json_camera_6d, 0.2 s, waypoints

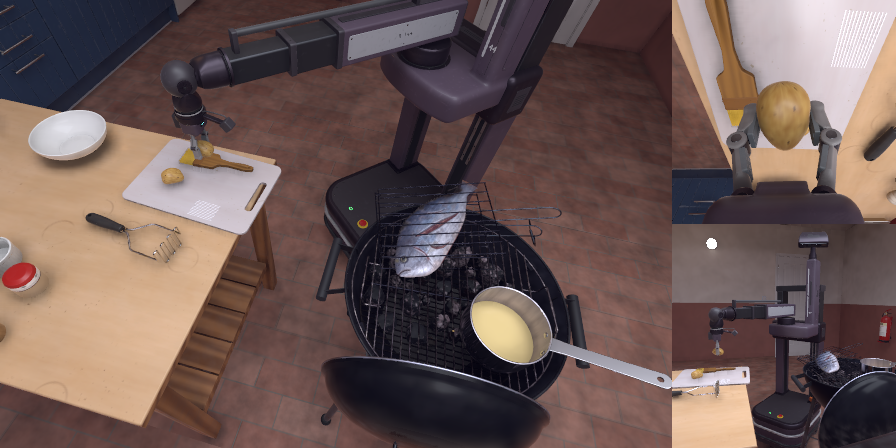R -341 -191 916, -6 59 80, -20 78 -59, 37. Camera 849, 6 -59 -81
{"arm": {"position": [-0.341, -0.191, 0.916], "rotation": [0.978, 0.196, -0.076, -0.203, 0.782, -0.589], "gripper": 0.037}}

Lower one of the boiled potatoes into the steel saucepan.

{"arm": {"position": [-0.340, -0.201, 0.902], "rotation": [0.978, 0.197, -0.076, -0.203, 0.783, -0.588], "gripper": 0.035}}
